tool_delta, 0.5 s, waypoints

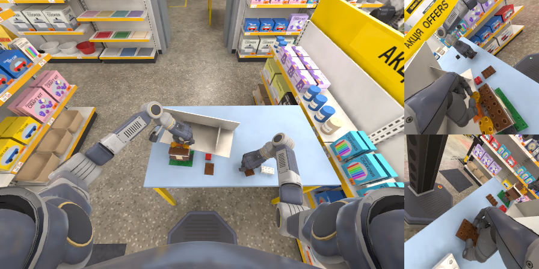R 243 750 279, 0 100 0, -97 0 -25, 19, tips 17 22 107, 17 69 107, 6 43 71, -10 41 64, -21 39 57. L -85 625 364, 0 100 0, -99 0 12, 0, tips 17 -36 106, 19 -58 108, 6 -43 74, -10 -40 65, -21 -39 59. Base. Head 0 56. Camera 1512, 0 83 56, 100 0 0

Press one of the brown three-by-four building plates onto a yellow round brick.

R496509457500500501497t500501499i500497499m500500494r499500495l500501496 L522515486501499491500t500500500i500501500m500500500r500500501l500500500 B500500500
